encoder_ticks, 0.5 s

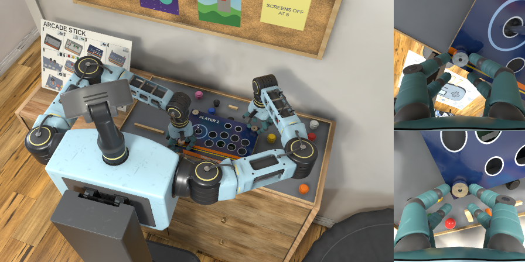R joints 83 63 -87 95 86 -87 -33, 496 -332 88, 0 0 -100, 42 91 0, 27, tips 19 -22 131, 19 22 131, -19 22 131, -19 -22 131. L joints 95 3 -100 101 -87 79 33, 338 -79 89, 0 0 -100, 43 -90 0, 27, tips 18 22 131, 19 -22 131, -19 -22 131, -19 21 131. Torso joints 806. Base. Camera -392 -354 1227, 57 17 -81, 26 -96 -1
2997,2763,1053,3127,3032,1062,1672,27,19,-22,131,19,22,131,-19,22,131,-19,-22,131,3133,2083,907,3197,1063,2948,2420,27,18,22,131,19,-22,131,-19,-22,131,-19,21,131,806,0,0,2048

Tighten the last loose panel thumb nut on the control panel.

3005,2750,1042,3161,3033,1065,824,27,19,-21,131,19,22,131,-19,22,131,-19,-22,131,3144,2059,895,3131,1085,2939,3270,27,18,22,131,19,-22,131,-19,-21,131,-19,21,131,806,0,0,2048
